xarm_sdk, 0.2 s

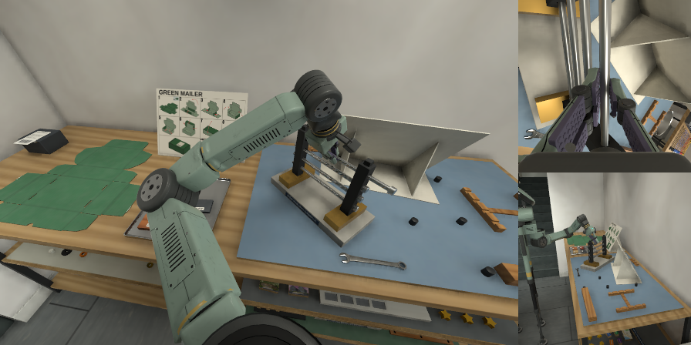R 712 -192 227, 41 -41 -82, 49 -66 57, 10. Base. Camera 240 3 561, 75 3 -66, 3 -100 0
arm.set_servo_cartesian([711.5, -192.0, 226.8, 144.9, -3.8, 39.4])
arm.set_gripper_position(74)
base.move(0.0, 0.0, 0.0)

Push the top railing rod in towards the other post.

arm.set_servo_cartesian([719.4, -186.7, 224.8, 145.0, -4.4, 39.4])
arm.set_gripper_position(0)
base.move(0.1, 0.1, 0.0)
